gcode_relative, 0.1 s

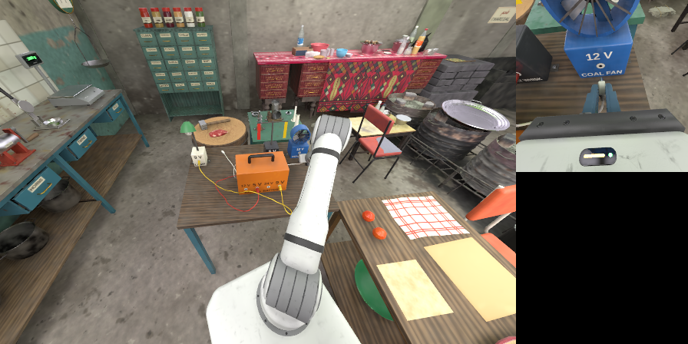R 636 -488 54, 74 -23 -63, -31 -95 -1, 12. Base. Camera -2 115 757, 64 -30 -70, -42 -91 0

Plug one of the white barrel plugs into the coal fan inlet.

G91 G1 X6.0 Y-1.6 Z0.6 A0.0 B0.0 C0.0 S0.0
